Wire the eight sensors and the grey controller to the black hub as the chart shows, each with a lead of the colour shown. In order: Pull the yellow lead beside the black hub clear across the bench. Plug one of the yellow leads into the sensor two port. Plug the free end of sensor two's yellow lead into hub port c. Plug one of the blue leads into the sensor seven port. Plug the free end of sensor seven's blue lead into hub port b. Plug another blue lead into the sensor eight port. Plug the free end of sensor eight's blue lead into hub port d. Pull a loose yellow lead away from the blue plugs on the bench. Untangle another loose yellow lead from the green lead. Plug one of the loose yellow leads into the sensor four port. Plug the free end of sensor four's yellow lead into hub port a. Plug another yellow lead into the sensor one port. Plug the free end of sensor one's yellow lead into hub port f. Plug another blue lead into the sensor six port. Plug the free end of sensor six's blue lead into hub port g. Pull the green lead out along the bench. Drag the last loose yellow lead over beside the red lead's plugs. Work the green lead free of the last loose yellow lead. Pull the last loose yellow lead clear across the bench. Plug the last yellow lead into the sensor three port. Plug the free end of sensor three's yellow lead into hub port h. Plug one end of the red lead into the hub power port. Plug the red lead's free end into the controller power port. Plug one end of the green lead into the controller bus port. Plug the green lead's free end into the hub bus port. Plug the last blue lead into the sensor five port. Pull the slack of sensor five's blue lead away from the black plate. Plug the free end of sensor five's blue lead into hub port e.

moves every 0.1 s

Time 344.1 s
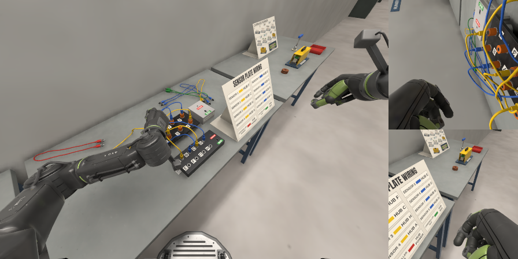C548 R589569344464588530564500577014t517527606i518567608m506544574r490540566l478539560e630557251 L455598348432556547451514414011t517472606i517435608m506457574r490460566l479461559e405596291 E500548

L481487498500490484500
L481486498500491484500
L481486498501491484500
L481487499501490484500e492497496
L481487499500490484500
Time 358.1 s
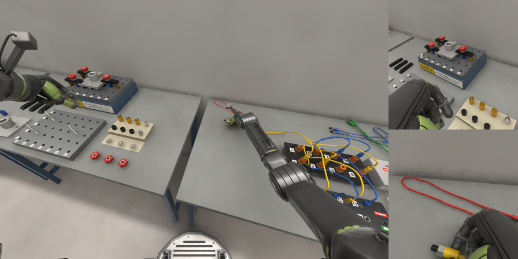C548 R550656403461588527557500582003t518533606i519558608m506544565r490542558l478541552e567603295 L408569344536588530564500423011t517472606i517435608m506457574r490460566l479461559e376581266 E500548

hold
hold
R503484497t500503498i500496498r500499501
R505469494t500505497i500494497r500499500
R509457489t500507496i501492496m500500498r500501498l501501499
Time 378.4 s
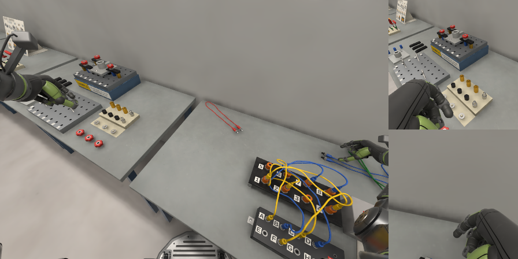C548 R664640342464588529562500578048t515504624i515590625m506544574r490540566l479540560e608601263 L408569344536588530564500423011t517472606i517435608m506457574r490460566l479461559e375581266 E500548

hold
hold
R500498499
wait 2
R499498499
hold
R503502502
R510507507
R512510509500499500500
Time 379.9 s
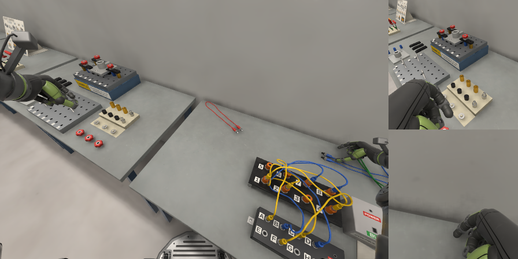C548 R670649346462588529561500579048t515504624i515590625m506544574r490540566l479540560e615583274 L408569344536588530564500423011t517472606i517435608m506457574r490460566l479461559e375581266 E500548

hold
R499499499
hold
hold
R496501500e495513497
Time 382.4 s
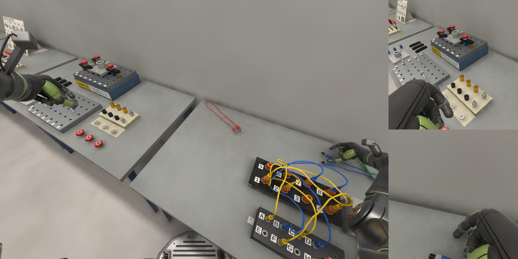C548 R660650345462588528560500580045t515505623i515586622m506544574r490540566l479540560e606601267 L408569344536588530564500423011t517472606i517435608m506457574r490460566l479461559e375581266 E500548

R498500493t501511483i501489484
Rt500510485i501491489
R499499499t500509491i501491498
Rt501509497i501495500
Rt501505499i501495500
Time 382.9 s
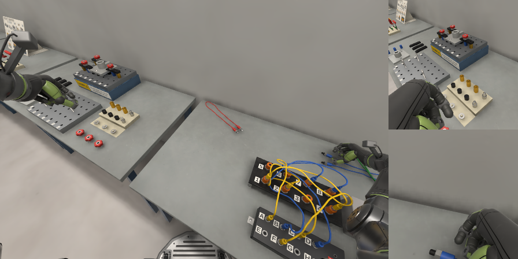C548 R660650344462588528560500580020t517522607i517571608m506544574r490540566l479540560e606603265 L408569344536588530564500423011t517472606i517435608m506457574r490460566l479461559e375581266 E500548

Ri500496500
hold
Rt500501500
Rt500503500
Rt500501500i501498499
R499500500t500504499i501495498m500500498r500500498l500500498
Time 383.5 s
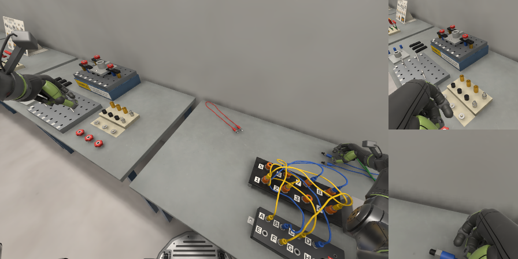C548 R660650344462588528560500580015t517525606i517567608m506544574r490540566l479540560e605603265 L408569344536588530564500423011t517472606i517435608m506457574r490460566l479461559e375581267 E500548

R498501500t500501500i500499500m500500501r500499500l500499500
R498502500t500501501i499502501m500500501r500500501
R499502500t500500501r500500501l500500501
hold
hold
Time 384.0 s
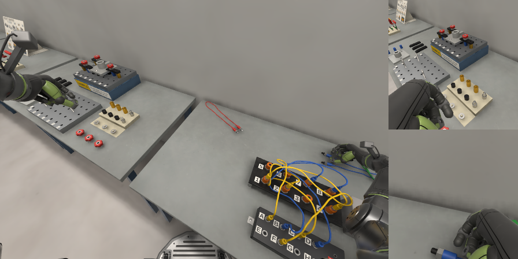C548 R660652345462588528560500580014t517527607i517567608m506544574r490540566l479539560e605603266 L408569344536588530564500423011t517472606i517435608m506457574r490460566l479461559e375581266 E500548

hold
R499499499
R499502500
R499504500
R499504500
R499504499
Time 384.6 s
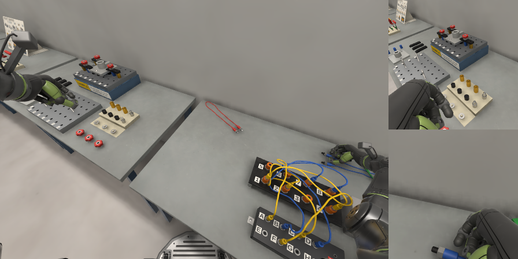C548 R659653345462588528560500580014t517527607i517567608m506544574r490540566l479539560e605603266 L408569344536588530564500423011t517472606i517435608m506457574r490460566l479461559e375581267 E500548

R500505499
R499498499
hold
hold
hold
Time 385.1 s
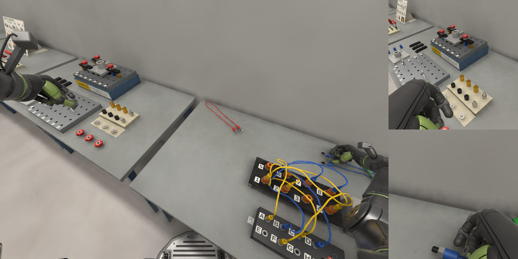C548 R659653345462588528560500580014t517527607i517567608m506544574r490540566l479539560e605603266 L408569344536588530564500423011t517472606i517435608m506457574r490460566l479461559e375581266 E500548

hold
hold
R501499499
R502499501
R502499502
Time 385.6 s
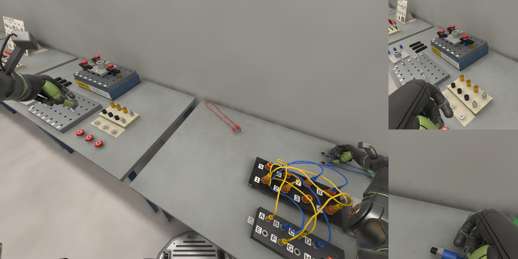C548 R660653345462588528560500580014t517527607i517567608m506544574r490540566l479539560e606602267 L408569344536588530564500423011t517472606i517435608m506457574r490460566l479461559e375581267 E500548

R502500503
R503501503
R502502501
R500503500
R500503500
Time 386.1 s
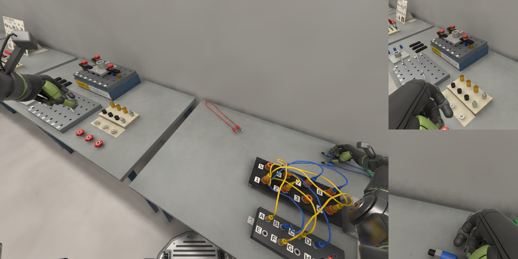C548 R661655347462588528560500580014t517527607i517567608m506544574r490540566l479539560e607599269 L408569344536588530564500423011t517472606i517435608m506457574r490460566l479461559e375581266 E500548

R500503499
R500504499
R499499499
Rt499500500
hold
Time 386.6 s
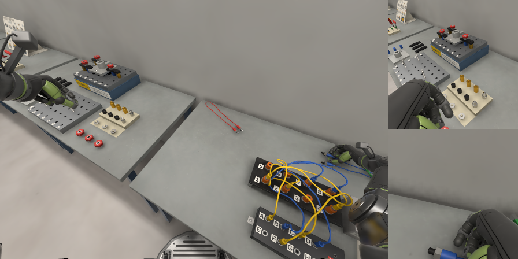C548 R661656347462588528560500580014t517527606i517567608m506544574r490540566l479539560e607598270 L408569344536588530564500423011t517472606i517435608m506457574r490460566l479461559e376581267 E500548

hold
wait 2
Rt500504500i501496500
Rt500505500i501495500
Ri501495500
Ri500495500
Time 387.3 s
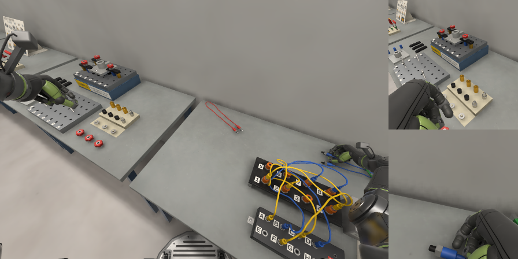C548 R661656347462588528560500580007t518531606i518562608m506544574r490540566l479539560e607599270 L408569344536588530564500423011t517472606i517435608m506457574r490460566l479461559e376581267 E500548

Rt500502500i500495500
Rt500502500i501495500
Ri501495500
Rt500501499i500497498l500500499
R499500499t500505498i500495497m500500497r500500498l500500498
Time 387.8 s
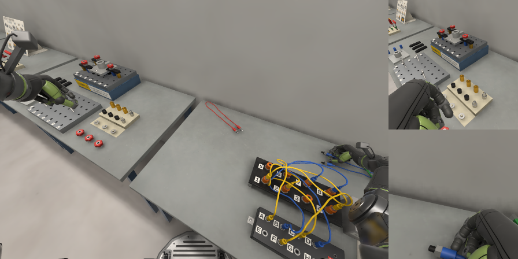C548 R661656347462588528560500580003t518532606i518557608m506544574r490540566l478539559e607598270 L408569344536588530564500423011t517472606i517435608m506457574r490460566l479461559e375581267 E500548

Ri501495497r500500497l501500497
Rm500500497r500500497
Rt500503499i501496499m500500497r500500497l501501497
Rm500500497r500500497
Ri500496498m500500497r500500497l500500498
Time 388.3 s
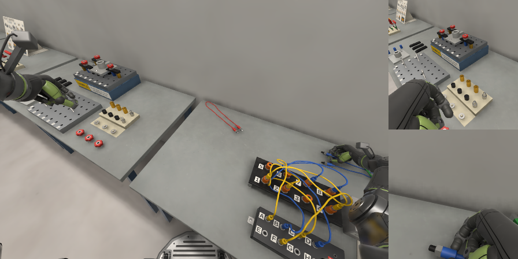C548 R661656347462588528560500580003t518533606i519557608m506544568r490540561l479540555e607599270 L408569344536588530564500423011t517472606i517435608m506457574r490460566l479461559e376581267 E500548

Rt500504498i500495497m500500497r500501498l500500498
Ri501494497m500500497r500501498
Rt500505497m500500497r500501498l500501498
R500500499t500506497i501493497m500500497r499501498
Rm500501498r499501498l500501498
Rm500501498
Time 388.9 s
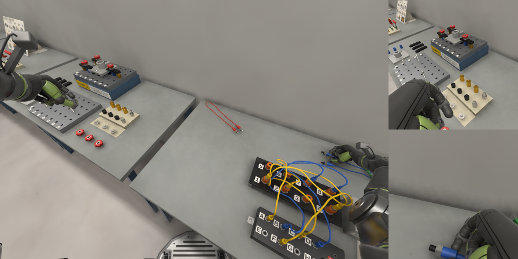C548 R661656347462588528560500580002t518534606i518557608m506544564r490542557l478541552e607598270 L408569344536588530564500423011t517472606i517435608m506457574r490460566l479461559e376581267 E500548

R500499499t500506497i501492496m500501499r500501499
R499488500t501511494i503488493m500500501
R499473500t501514493i503486492m500500501
R500458500t501511494i502488493m500500499r500501499
R501448501t501513493i503487492m500500499
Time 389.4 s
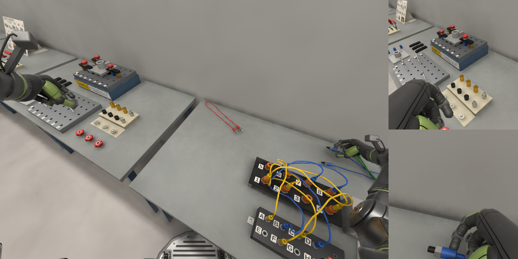C548 R661643347463588528560500580002t517534607i524556608m506545563r490543556l478541551e606600267 L408569344536588530564500423011t517472606i517435608m506457574r490460566l479461559e375581266 E500548

R501444501t501514492i500486491
R500444502t503515491i498486491
R500453502
R500466500
R500480499t502514492i503487492l500501500
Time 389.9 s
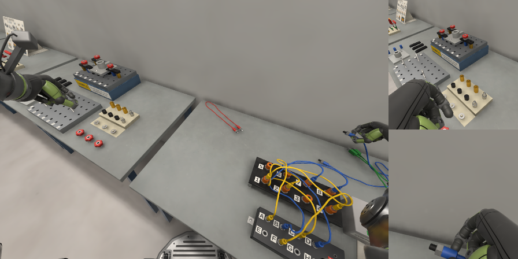C548 R662619348463588529560500580002t517534606i519556608m506545563r490543556l478541551e610596267 L408569344536588530564500423011t517472606i517435608m506457574r490460566l479461559e375581266 E500548

Rt502509495i502491495
Rt501506497i501493497
hold
hold
hold
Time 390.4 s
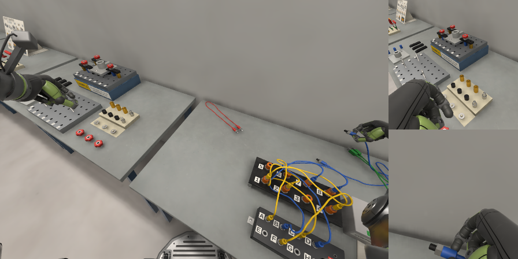C548 R662619348462588529560500580002t518534606i518557609m506545563r490543556l478542551e611595268 L408569344536588530564500423011t517472606i517435608m506457574r490460566l479461559e375581266 E500548

hold
B500501500
B501507500
B503517500
R496497500499500499500 B505529500
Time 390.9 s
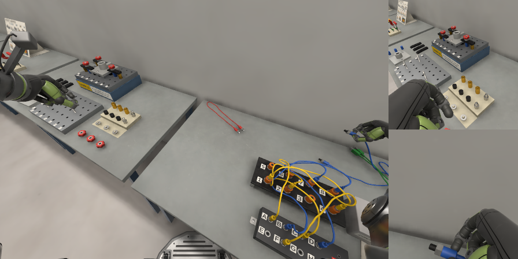C548 R661619349462588529560500580002t518534606i518557609m506545563r490543556l478542551e610595268 L407568344535589530564501423011t517472606i517435608m506457574r490460566l479461559e375581266 E500548

B507540501
B509549501
B510556501
B510560501
B510561501
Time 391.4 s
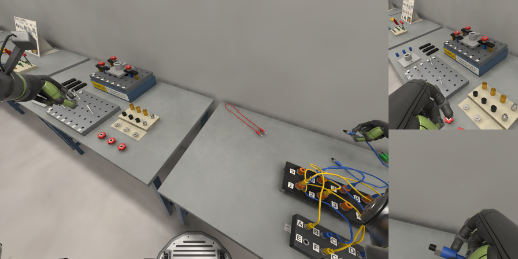C548 R661619348463589528560500580002t518534606i518557609m506545563r490543556l478542551e614595267 L408569344536588530564500423011t517472606i517435608m506457574r490460566l479461559e379581265 E500548

B510560501
B510558501
B509553501
B508546501
B506536500
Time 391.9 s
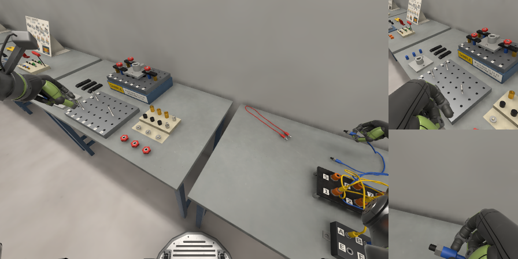C548 R662618348463589528560500580002t518534606i518557609m506545563r490543556l478542551e614595267 L408569344536588530564500423011t517472606i517435608m506457574r490460566l479461559e379581266 E500548

B504526500
B503514500
hold
hold
R502500499
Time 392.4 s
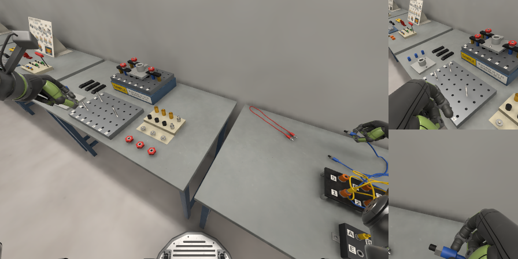C548 R662619348463588528560500580002t518534606i518557609m506545563r490543556l478542551e610595268 L408568344536588530564500423011t517472606i517435608m506457574r490460566l479461559e375581267 E500548

hold
hold
hold
Ri502492495
hold
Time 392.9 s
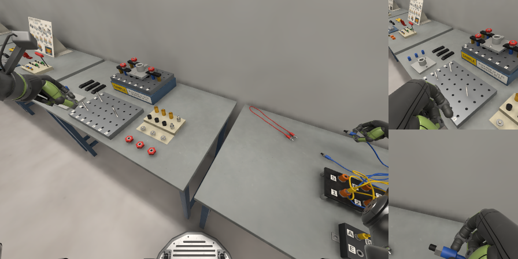C548 R662619348463589528560500580002t518534606i519557609m506545563r490543556l478542551e611595268 L408569344536588530564500423011t517472606i517435608m506457574r490460566l479461559e376581266 E500548

hold
hold
hold
R499484498500500499500
R499469496499500497500
